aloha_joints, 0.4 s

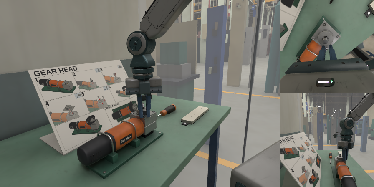R joints -34 25 -1 111 1 44 56, 452 256 103, 0 1 -100, -42 -91 -1, 12. Torso joints 519. Base. Camera -10 522 313, 85 -47 -25, -50 -87 -6
[-0.586, 0.430, -0.015, 1.929, 0.020, 0.774, 0.986, 0.11, 0.519, 0.000, 0.000, 0.000]

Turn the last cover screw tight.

[-0.622, 0.429, -0.020, 1.931, 0.009, 0.783, 1.039, 0.11, 0.519, 0.000, 0.000, -0.008]
